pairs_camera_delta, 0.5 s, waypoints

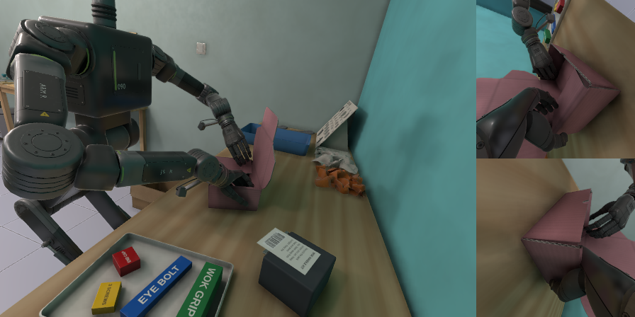R 21 137 728, 63 74 23, 2 -30 95, 4, tips 13 38 122, 21 57 123, 4 58 125, -12 58 121, -27 58 109. L 9 3 908, 44 82 35, -6 -37 93, 52, tips 15 -14 124, 21 -81 125, 4 -80 125, -13 -81 122, -27 -82 110. Base. Camera 423, 12 -92 -37

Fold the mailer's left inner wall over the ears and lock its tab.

R: position x=-2 y=+9 z=+3 rotation rx=+0.0 ry=+0.2 rz=-1.0 grip=-3 thumb thumb_x=+5 thumb_y=+25 thumb_z=-12 index index_x=+0 index_y=-8 index_z=-3 middle middle_x=+0 middle_y=-8 middle_z=-3 ring ring_x=+0 ring_y=-3 ring_z=-1 little little_x=+0 little_y=+0 little_z=+0 | L: position x=-2 y=+15 z=+4 rotation rx=+0.8 ry=-0.2 rz=-0.1 grip=+1 thumb thumb_x=+0 thumb_y=+0 thumb_z=+0 index index_x=+1 index_y=-1 index_z=+0 middle middle_x=+0 middle_y=+0 middle_z=+0 ring ring_x=+0 ring_y=+0 ring_z=+0 little little_x=+0 little_y=+0 little_z=+0 | base forward=+0 left=+0 turn_left=+0.0
